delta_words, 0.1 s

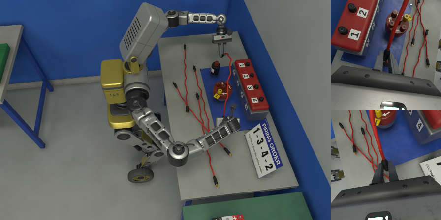R 300 1191 710, 3 80 60, 100 1 -5, 14. L 343 1158 1162, 11 81 -58, -98 0 -19, 14. Base. Camera 2168, -1 84 55, 100 1 0

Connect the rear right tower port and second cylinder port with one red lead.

R right 14 up 5 away 42 tipaway 8 tipright 1 close 14 L right 31 up 10 near 18 tipnear 8 ccw 5 tipright 2 close 14 B500500500
